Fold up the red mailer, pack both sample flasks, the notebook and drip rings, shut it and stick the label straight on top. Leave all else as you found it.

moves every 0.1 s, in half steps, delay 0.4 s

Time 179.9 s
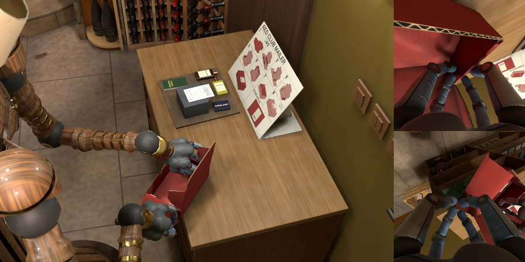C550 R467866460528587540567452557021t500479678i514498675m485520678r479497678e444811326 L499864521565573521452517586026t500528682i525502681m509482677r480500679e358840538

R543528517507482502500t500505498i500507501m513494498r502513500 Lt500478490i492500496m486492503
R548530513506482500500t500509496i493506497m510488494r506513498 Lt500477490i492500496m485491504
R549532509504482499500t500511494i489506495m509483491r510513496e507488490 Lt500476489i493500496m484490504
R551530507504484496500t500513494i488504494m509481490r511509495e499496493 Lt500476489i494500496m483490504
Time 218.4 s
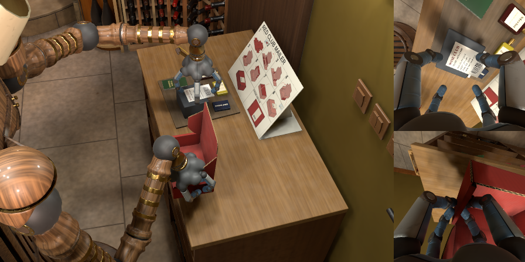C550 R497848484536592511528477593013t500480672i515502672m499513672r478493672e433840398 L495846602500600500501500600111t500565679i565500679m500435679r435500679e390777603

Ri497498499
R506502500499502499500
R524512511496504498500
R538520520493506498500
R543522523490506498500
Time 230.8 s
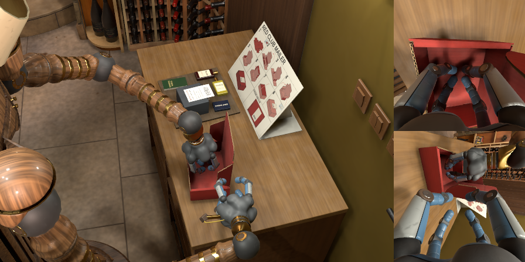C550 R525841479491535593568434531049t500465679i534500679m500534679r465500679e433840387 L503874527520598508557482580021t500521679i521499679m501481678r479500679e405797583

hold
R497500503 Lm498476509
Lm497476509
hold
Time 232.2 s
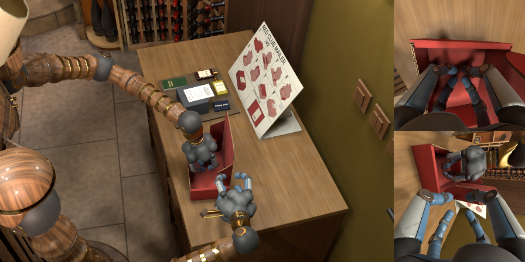C550 R524842484491534593568434531049t500465679i534500679m500534679r465500679e433840388 L503874527520598508557482580021t500521679i520499679m500480678r479500679e405797583

R496498534
R496498534
R498498530t500503500i498501500m500498500r503500500 Li513503505m496472509
R503500521t500505500i495501500m500495500r505500500
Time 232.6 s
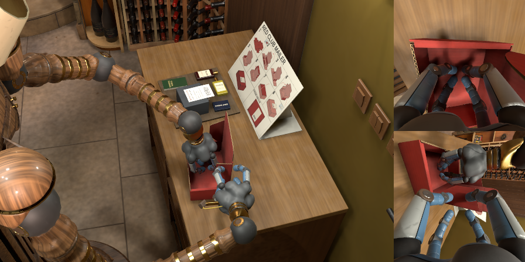C550 R523842492491534593568434531049t500465679i534499679m500534679r465500679e435840390 L503874527520598508557482580021t500521679i520499679m500480678r479500679e405797583

R508500512t500505500 Li513503505
R508500503t500505500i500501500m500495500r505500500
Rt500505500i501500500m500495500r505500500
Rt500505500m500495500r505500500 Lm497472509
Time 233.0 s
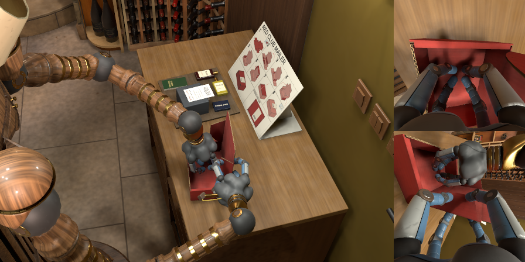C550 R523842499491534593568434531049t500466679i534499679m500534679r465500679e436839391 L503874527520598508557482580021t500521679i521500679m500480678r479500679e405797583

R500498500t500505500m500495500r506500500
Rt500505500m500499500r506500500 Lm496471509
Rt500500499r506500500
Rt500499499m500501499r506500499 Li512502504
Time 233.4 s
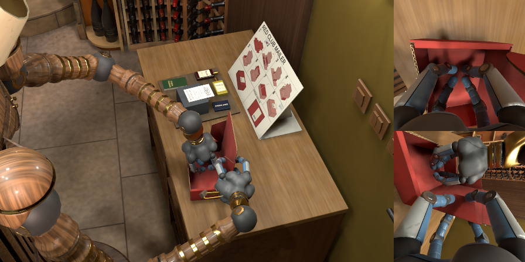C550 R524842501491534593568434531036t500473679i533499679m500529679r471500679e438839391 L503874527520598508557482580022t500521679i521500679m500480679r479500679e405797583

Rt500507497i491500497m500490496r508500496
Rt500517492i479501490m500478489r520500488 Li511502504
Rt500520490i475501487m500475486r523500485
Rt500515492m501483490r519499488
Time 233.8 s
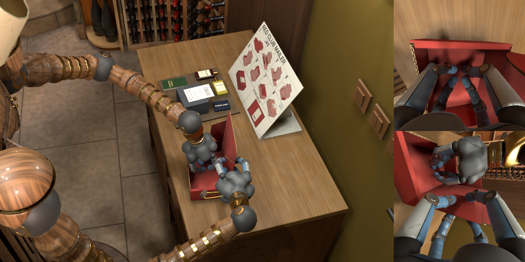C550 R524842501491535593568434531031t500476680i533500679m500527680r477500680e438839391 L503874527520598508557482580022t500521679i522500679m500480679r479500679e405797583

Ri491501495m501491495r513498492 Li509501504
Rt500511494i492502496m501489495r514497492
R500498503m501489494r514497491 Lm497471509
Rt500512493i492503495 Li508500504
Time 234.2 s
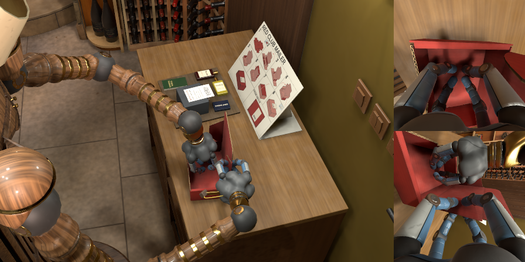C550 R524842501491535593568434531010t500484676i518499672m499513673r487501674e438839391 L503874527520598508557482580022t500521679i523501679m500480679r479500679e405797583

R500498503t500513492i490503494m501488492r516497489
Rt500516491i487503492m501484490r519496487
Rt500518489i483503490m502481488r522496485 Li507500504m497471509
Rt500519488i482503488m502480487r524496483
Rr524495483
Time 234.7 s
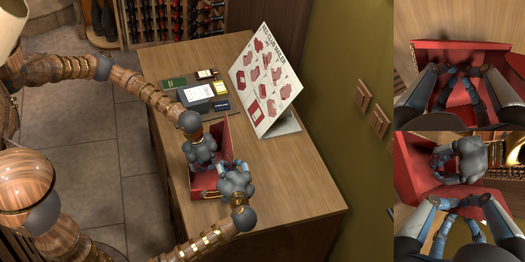C550 R524842501491534593568434531009t500484676i516498672m499513673r488501674e438838391 L503874527520598508557482580022t500521679i523501679m500479679r479500679e405797583

L496518496i507500503
R496498501t500509495i492503495m501490494r512497493
R493498496501502499500t500500499i500501500m500499500r501500500 Li506500503
R492498486t500499500i501500500m500501500r499500500
R493498469t500499500i502500501m500501500r499500500
R497500450t500498500i503500500m500502499r499499499 Lm498472509
R498500439t500497500i503501500m500502499r498499499 Li506500503
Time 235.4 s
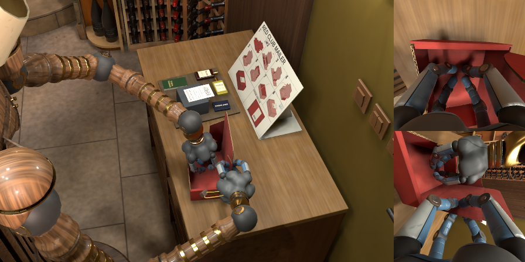C550 R524842501491535593568434531008t500485676i514497671m499512673r488501674e439838391 L503874527520598508557482580023t500521679i522500679m499479679r479500679e405797583

R498500431t500488501i514503503m501512502r487498501
R500500426t500482502i522503506m501520504r479499503 Lm499472510
R498500422497498500500t500492502i514502505m501511504r489499503 L495506494
R493498419494496500500t500496502i508501504m501507503r493500503 L492486494
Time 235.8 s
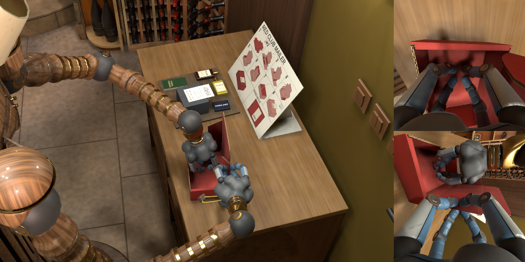C550 R523841495492534594568433530013t500483676i517496672m498515674r484502676e434840391 L503874527520598508557482580023t500521679i521500679m499479679r479500679e405797583

R485496416492496500500t500500501i501501502 L487464495i502499501m500474508e502484511
R479494413489496500500i499501501 L482446495i496500498m501483504
R476492410489494500500i497501500m500501500r499500500 L476432498i495500497m501509497
R473494410486494500500m500501500 L469430499i495500498m501522493
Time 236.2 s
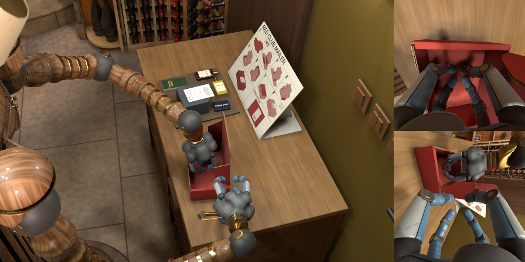C550 R523842479493535594568433530043t500467678i534499677m499530677r469500677e430841389 L503873527520598508557482580025t500521679i524500681m499477680r479500679e405796583

R473496410486494500500i498500500 L454436507i497500499m501523492
R475494411486494500500e504496477 L434448520m501515494
R481496433489494500500 L433460543500496503500t500505500i505500499m501502497r495500500
R490498469 L449472569498490504500t500510500i511500500m500492499r489500500
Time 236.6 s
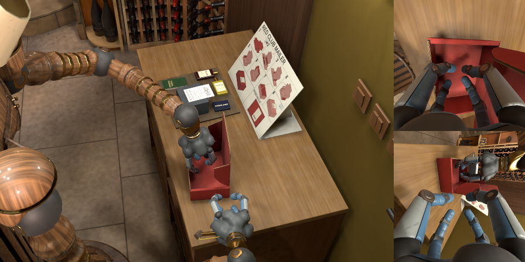C550 R519841459491541591567435536044t500467679i534500679m500532679r468500679e426842387 L499863526520598508557482580046t500521679i523500680m499455687r479500679e404793587

L470484588497486506500t500515500i516500500m500485500r484500500
L481490597496484507500t500517500i518500500m500482500r482500500
L484492597496482507500t500518500i519500500m500481500r481500500
L483490596497482506500t500518500i519500500m500481500r481500500
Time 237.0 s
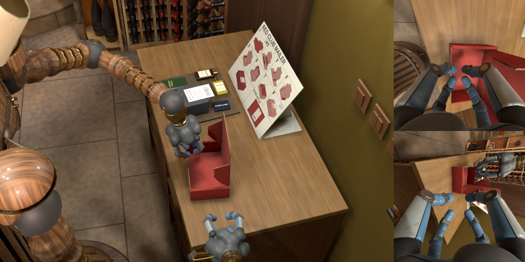C550 R514840441489549586565438544045t500467679i533500678m500532679r467500679e424842384 L487851531520598508556482581025t500522679i521500679m500477679r479500679e395789594

L488490596497482506500t500518500i519500500m500481500r481500500
L497492596496480507500t500517500i519500500m500481500r481500500
L509492595496478507500
L522496594496474507500
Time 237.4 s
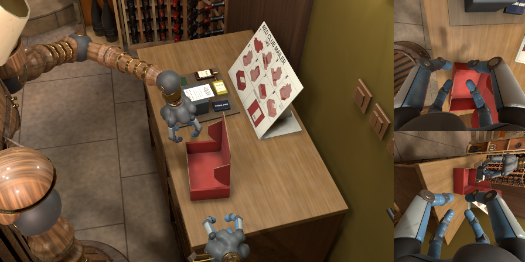C550 R514840441488550586565439545045t500467679i533500678m500532679r467500679e425842383 L482848552516599507547486587063t500542679i541500679m500459679r459500679e382787600

L534498589496472507500
L541498585496470507500t500501500e544476500
L544496585496470507500
L545496586496470507500
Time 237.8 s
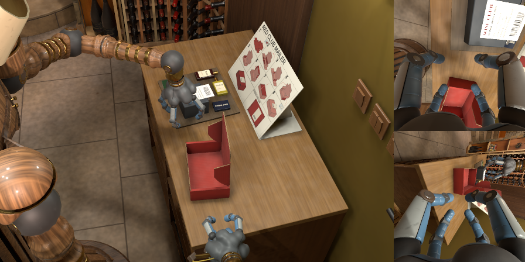C550 R514840441488550586565439545045t500467679i533500678m500532679r467500679e425842383 L482846573510599505533492594106t500563679i562500679m500437679r438500679e376784603

L533498565497476506500
L515498527
hold
hold
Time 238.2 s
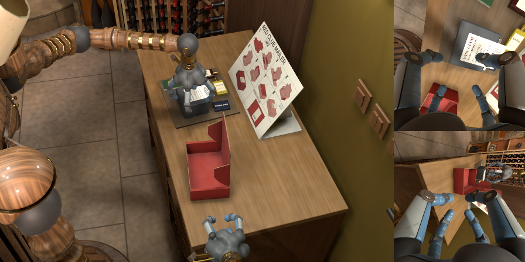C550 R514840441488550586565439545045t500467679i533500678m500532679r467500679e425842383 L490846593503600501512498599111t500565679i565500679m500435679r435500679e384779603

hold
hold
hold
R500500497 L500500500
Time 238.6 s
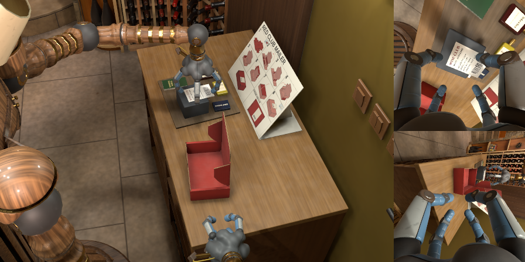C550 R514840441488550586565439545045t500467679i533500678m500532679r467500679e425842384 L495846602500600499501501600111t500565679i565500679m500435679r435500679e390777602

L500500500
R499498496
hold
hold
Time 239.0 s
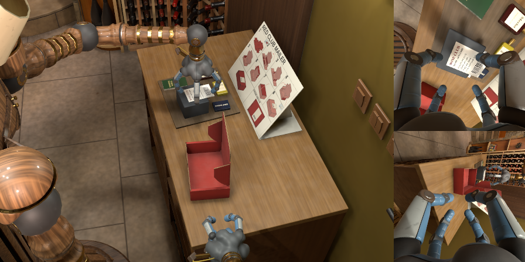C550 R514840441488550586565439545045t500467679i533500678m500532679r467500679e425842383 L495846602500600500501500600111t500565679i565500679m500435679r435500679e390777602

R499500499 B500501500
B503507497
B509518492
B515531486
